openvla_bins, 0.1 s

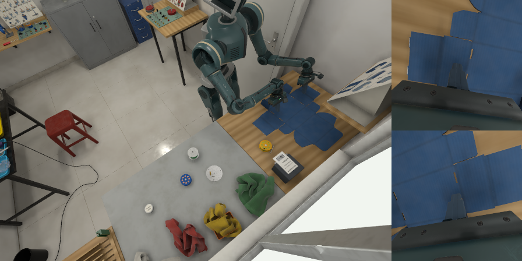R 554 -141 1246, 33 67 67, -83 55 -14, 0. L 764 -274 1297, 26 72 65, -83 51 -23, 0. Base. Camera 1116, -11 -51 -86

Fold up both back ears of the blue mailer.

128 145 120 126 127 129 0 145 134 124 130 131 126 0 128 128 128
